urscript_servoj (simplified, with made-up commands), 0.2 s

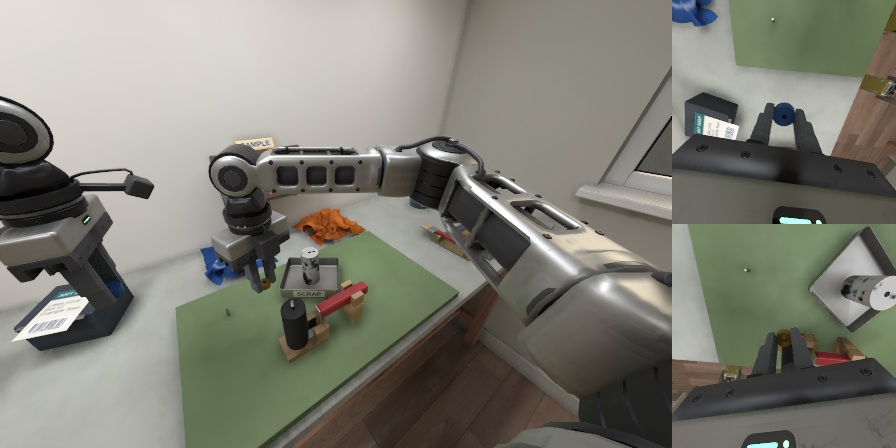R joints 97 26 -91 94 97 -92 44, 449 -74 964, 1 0 -100, 41 -91 0, 20. L joints 129 25 -126 89 127 -76 136, 470 128 1027, 0 0 -100, -100 5 0, 28. Torso joints 371. Base. Camera 119 -44 1267, 75 -42 -51, -49 -87 0
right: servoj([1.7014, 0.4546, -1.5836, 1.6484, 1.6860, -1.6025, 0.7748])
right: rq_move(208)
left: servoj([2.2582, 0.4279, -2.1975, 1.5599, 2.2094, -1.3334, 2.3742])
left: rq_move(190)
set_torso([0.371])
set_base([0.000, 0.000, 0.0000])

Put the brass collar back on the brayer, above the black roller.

right: servoj([1.7638, 0.5342, -1.5260, 1.7911, 1.7651, -1.6735, 0.8509])
right: rq_move(222)
left: rq_move(204)
set_base([0.000, 0.000, 0.0001])
